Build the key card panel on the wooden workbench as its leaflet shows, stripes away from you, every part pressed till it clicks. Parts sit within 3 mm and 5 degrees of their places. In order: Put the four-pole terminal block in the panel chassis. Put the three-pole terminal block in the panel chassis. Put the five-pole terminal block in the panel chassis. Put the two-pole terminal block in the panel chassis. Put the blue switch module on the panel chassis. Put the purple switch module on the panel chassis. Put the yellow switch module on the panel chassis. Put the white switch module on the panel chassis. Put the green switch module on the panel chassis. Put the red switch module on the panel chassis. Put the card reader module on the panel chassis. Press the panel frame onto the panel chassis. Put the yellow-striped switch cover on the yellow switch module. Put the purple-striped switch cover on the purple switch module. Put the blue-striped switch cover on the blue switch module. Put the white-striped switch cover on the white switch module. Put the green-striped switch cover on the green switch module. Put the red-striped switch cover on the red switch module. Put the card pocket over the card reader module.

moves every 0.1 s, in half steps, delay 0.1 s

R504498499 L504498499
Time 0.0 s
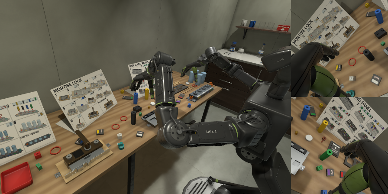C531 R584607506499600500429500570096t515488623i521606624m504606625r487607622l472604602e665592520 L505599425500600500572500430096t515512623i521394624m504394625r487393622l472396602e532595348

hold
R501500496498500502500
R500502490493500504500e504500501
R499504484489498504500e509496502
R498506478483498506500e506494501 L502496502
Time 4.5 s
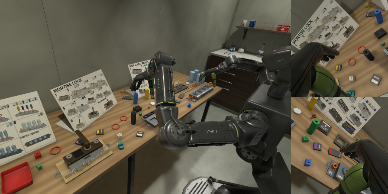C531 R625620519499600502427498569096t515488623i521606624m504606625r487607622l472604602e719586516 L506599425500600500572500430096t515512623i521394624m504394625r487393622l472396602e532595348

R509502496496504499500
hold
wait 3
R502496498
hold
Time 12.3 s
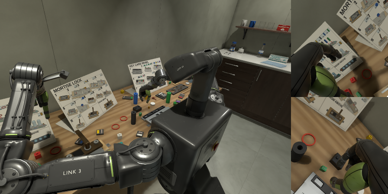C531 R506646479509599494415511552014t515526625i515566625m506543574r490540566l479539559e597590482 L401607381502600496553496416079t515501624i524409626m506406625r490460567l479460560e433600302

R473558516491500487500 L472574471493560497500t500487500i500511500m500512500
R486546509496500493500 L474574471493560497500t500487500i500511500m500512500
R498532500499500496500e482508502 L476574470492560500500t500489500i500512500m500512500
R502516500500500500500e496500501 L476576472490560502500t500490500i500512500m500512500
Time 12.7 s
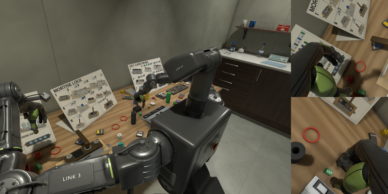C531 R501658482518598489417521551014t515526625i515566625m506543574r490540566l479539559e590593483 L395624374502599490511489401049t515486624i524422626m506421625r490460567l479460560e433605301

L474578473490560502500t500491500i500506500m500507500
L474582473490560502500t500492500i500504500m500505500
L476584474493558504500t500497500m500503500
L481582477495548503500t500501500m500501500
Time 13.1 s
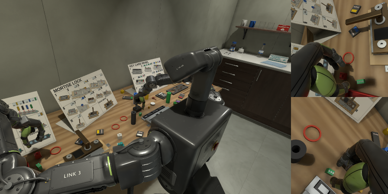C531 R501659482518598489417521551014t515526625i515566625m506543574r490540566l479539559e589593483 L388643368495598483466483408029t515475624i524432626m506431625r490460567l479460560e432609307

R504498499 L486574482495536503500t500495499i499504499m500504499r500500498l500500499
L494558491496520503500t500498500i500500499m500501500r500500499l500501500
L500540498i500499500
L502520500500502502500
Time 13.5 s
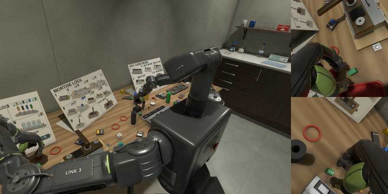C531 R501659482518598489417521551014t515526625i515566625m506543574r490540566l479539559e590593483 L385658365490598483446480418024t515473624i524434625m506433625r490460566l479461559e432614310

L502504500500500502500
hold
hold
hold
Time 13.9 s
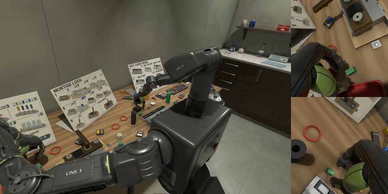C531 R502659482518598489417521551014t515526625i515566625m506543574r490540566l479539559e590593483 L385660365489598483447479418026t515474624i524432625m506433625r490460566l479461560e432614310

hold
L504496499
hold
hold
L502496502
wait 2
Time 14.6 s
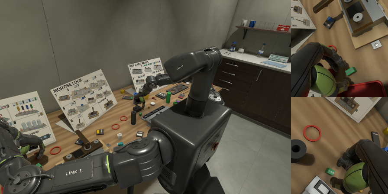C531 R501659482518598489417521551014t515526625i515566625m506543574r490540566l479539559e590593483 L385659365489598483447479418026t515474624i524432625m506433625r490460566l479461560e432614310

L507504503
L510510508
L512516508
L510522508
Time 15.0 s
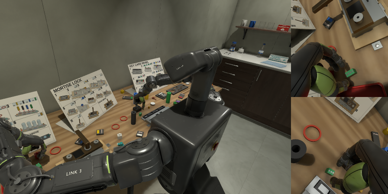C531 R502659482518598489417521551014t515526625i515566625m506543574r490540566l479539559e590593483 L387662366489598483446479418026t515474624i524432625m506433625r490460566l479461560e432615310

L507528505e500506500
L507530503
L504528501
L502526502
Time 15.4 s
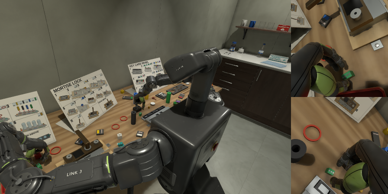C531 R502659482518598489417521551014t515526625i515566625m506543574r490540566l479539559e590593483 L387669367489598483447479418026t515474624i524432625m506433625r490460566l479461560e433617310

L502520500
L502510500
L502504500
hold
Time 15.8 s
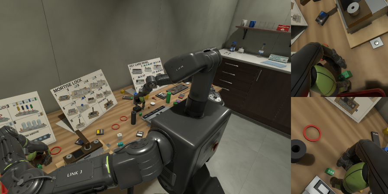C531 R501659482518598489417521551014t515526625i515566625m506543574r490540566l479539559e590593483 L387672367489598483447479418026t515474624i524432625m506433625r490460566l479461560e433618310

hold
L504496499
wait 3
L500500500
L500502500
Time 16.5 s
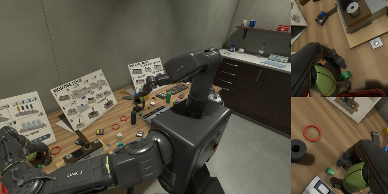C531 R502659482518598489417521551014t515526625i515566625m506543574r490540566l479539559e590593483 L387672367489598483447479418026t515474624i524432625m506433625r490460566l479461560e433619310

L502504500
L502504500
L502504500
L502504500
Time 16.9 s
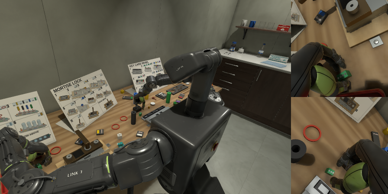C531 R502659482518598489417521551014t515526625i515566625m506543574r490540566l479539559e590593483 L387673367489598483447479418026t515474624i524432625m506433625r490460566l479461560e433619311

L502504500
L504504499
L504504499
L502496500
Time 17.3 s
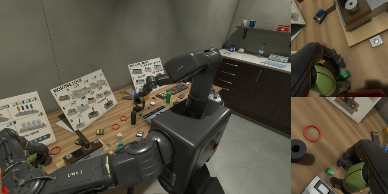C531 R502659482518598489417521551014t515526625i515566625m506543574r490540566l479539559e590593483 L387675368489598483447480418025t515474624i523434625m506433625r490460566l479461560e433620311

hold
hold
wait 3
L502494498
L502490498
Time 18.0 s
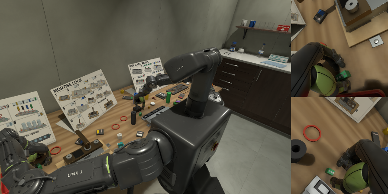C531 R502659482518598489417521551014t515526625i515566625m506543574r490540566l479539559e590593483 L387674367489598483447479418026t515474624i524433625m506433625r490460566l479461560e433619311

L504488499500500502500
L504490499
hold
hold
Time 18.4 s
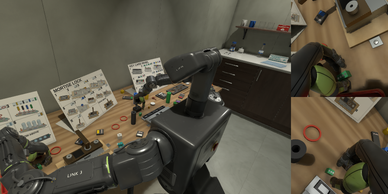C531 R502659482518598489417521551014t515526625i515566625m506543574r490540566l479539559e590593483 L387673367488598483447479418026t515474624i524433625m506433625r490460566l479461560e433619310

L502496500t500495500i500505500m500505500
hold
Lt500495500i500506500m500505500
Lt500495500i500506500m500505500
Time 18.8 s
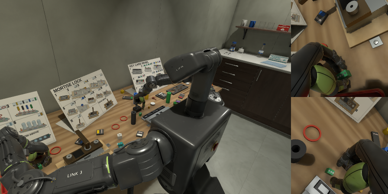C531 R502659482518598489417521551014t515526625i515566625m506543574r490540566l479539559e590593483 L387673367488598483447479418016t515469624i524438626m506438625r490460566l479461560e433619310

Lt500496500i500506500m500505500
Lt500495500i500506500m500505500
Lt500496499i499503499m500502499
Lt501487495i499505497m500504497r500500498l500499498
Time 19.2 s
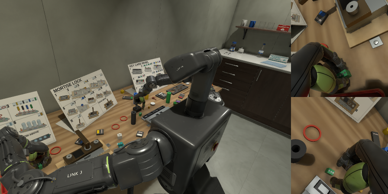C531 R502659482518598489417521551014t515526625i515566625m506543574r490540566l479539559e590593483 L387673367488598483447479418011t515468625i524442626m506441626r490460566l479461560e433619310

Lt502479492i498508496m500508495r500500497l501500497
Lt502478491i498510496m500509495l501500497
Lt502480492i498511496r500500497l501499497
Lm499510496r500500497l501500498
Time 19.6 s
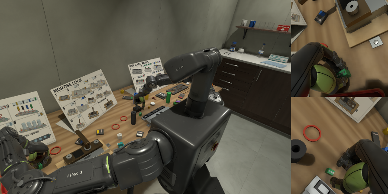C531 R501659482518598489417521551014t515526625i515566625m506543574r490540566l479539559e590593483 L387673367488598483447479418009t515465624i524441625m507441625r490460562l479461556e433619310

Lt502481493l500500498
Lr500500497l500500498
hold
Lr500499497l500499498
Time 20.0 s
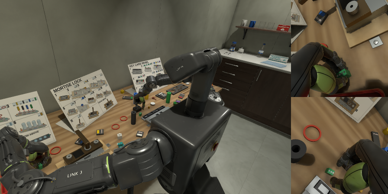C531 R502659482518598489417521551014t515526625i515566625m506543574r490540566l479539559e590593483 L387673367488598483447479418009t515465624i524442625m506441625r490460559l479460553e433619310

R502502500
R502508500
R502510502 Lr500499499l500499499
R504510501
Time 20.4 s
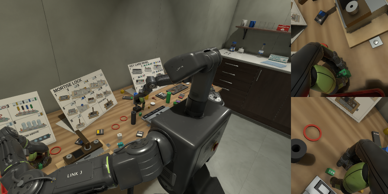C531 R501661482518598489417521551014t515526625i515566625m506543574r490540566l479539559e589594483 L387673367488598483447479418009t515465624i524442625m506441625r490459557l478459552e433619310

R504510499
R504510499 Lr499499499
R502510500500498500500
R502510500
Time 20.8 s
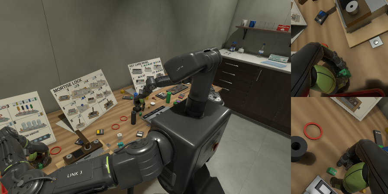C531 R502663482518598489416521551014t515526625i515566625m506543574r490540566l479539559e589595483 L387673367488598483447479418009t515465624i524442625m506441625r490458556l478459551e433619310

R502508500
R502510500
R502510500
R504510499
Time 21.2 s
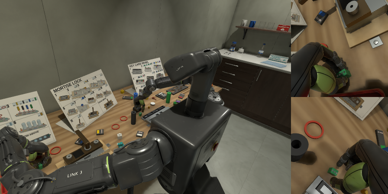C531 R502666482518598489416521550014t515526625i515566625m506543574r490540566l479539559e589596483 L387673367488598483447479418009t515465624i524442625m506441625r490458556l478459551e433619310

R504510499
R502508500
R502508500
R502508500
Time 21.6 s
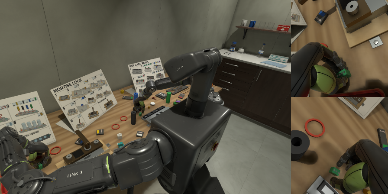C531 R502668482518598489416521551014t515526625i515566625m506543574r490540566l479539559e589597483 L387673367488598483447479418009t515465624i524442625m506441625r490458556l478459551e433619310

R502508500
R502506500
hold
hold
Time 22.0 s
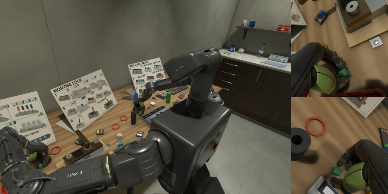C531 R502670482518598489416521550014t515526625i515566625m506543574r490540566l479539559e589598483 L387673367488598483447479418009t515465624i524442625m506441625r490458556l478459551e433619310

Rt500507500i500496501
hold
Rt500506500i500495500
Rt500506500i501492500
Rt500505500
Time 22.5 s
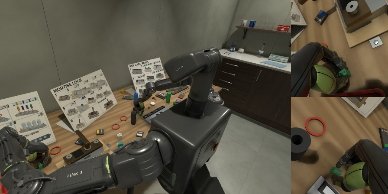C531 R502670482518598489416521550005t515533625i515562626m506543574r490540566l479539559e589598483 L387673367488598483447479418009t515465624i524442625m506441625r490458556l478459551e433619310

Rt500505500i501493500
Rt500505500i501493499
Rt500505500
Rt500503499i500496499
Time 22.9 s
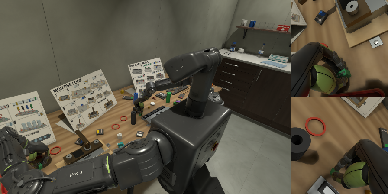C531 R502670482518598489416521550000t515539625i516553626m506543574r490540566l479539559e589598483 L387673367488598483447479418009t515465624i524442625m506441625r490458556l478459551e433619310

Rt501508497i501491497m500500499r500501498l500500499
Rm500500497l500500498
Rr500500497l500500497
Rt501506498i501494498m500500497r500500498
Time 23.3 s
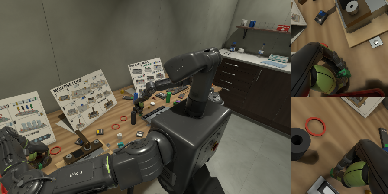C531 R502670482518598489416521551000t515542624i517550625m506543572r490541564l479539558e589598483 L387673367488598483447479418009t515465624i524442625m506441625r490458556l478459551e433619310

Rr500500498
hold
hold
hold
R504502499t500503499i500498499m500500501r500500501l500500501
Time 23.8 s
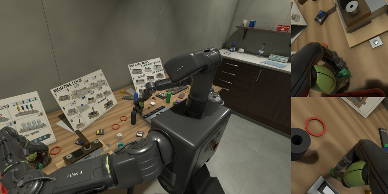C531 R502670482518598489416521551000t515542624i517550625m506543570r490540562l479539556e589598483 L387673367488598483447479418009t515465624i524442625m506441625r490458556l478459551e433619310

Rt501500500i500501500m500500503r500500502l500500502
Rt500491500i499510500m500500503
R502500502t500480500i498522500m500500503r500500502l500500502
Rt500479500i498519500r500500502
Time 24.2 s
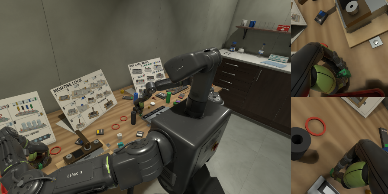C531 R502670482518598489416521551003t515533624i516559625m506543573r490540564l478539558e589598483 L387673367488598483447479418009t515465624i524442625m506441625r490458556l478459551e433619310

R502498500t500486500i499510500
Rt500499500i500501500
Rt500505500i500498500
hold
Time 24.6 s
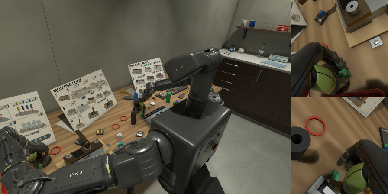C531 R502670482518598489416521550017t515523624i515568625m506543574r490540566l478539559e589598483 L387673367488598483447479418009t515465624i524442625m506441625r490458556l478459551e433619310

hold
hold
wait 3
R502484500 L502478500
R502468500 L502458500
